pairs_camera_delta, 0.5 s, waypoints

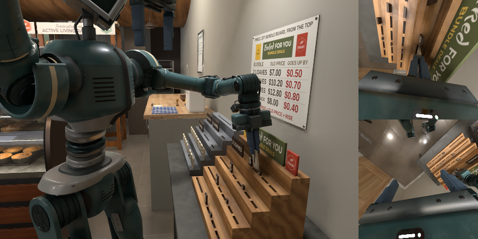R -52 -168 508, 0 98 22, 42 -20 89, 110. L 239 96 739, 15 98 12, 99 -16 6, 5. Base. Camera 1288, 0 -98 -22

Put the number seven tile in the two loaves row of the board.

R: position x=+0 y=+0 z=+0 | L: position x=-6 y=+7 z=+3 grip=-5 | base forward=+0 left=+0 turn_left=+0.0
